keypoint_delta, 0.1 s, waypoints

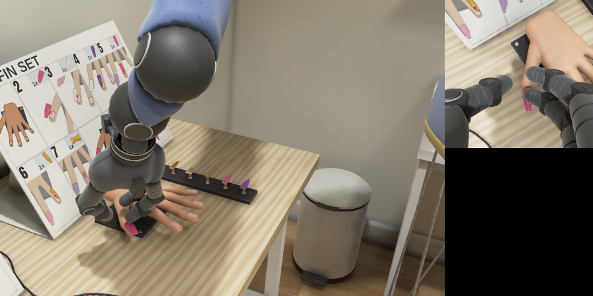R -151 516 699, -23 88 41, 87 0 49, 16, tips 0 -20 177, 15 19 179, -15 18 178. Base. Camera 599, 2 49 87, 100 -4 0

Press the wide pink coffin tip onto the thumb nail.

R500502500495499497503499502t500500500i500500500m500500500 B500500500
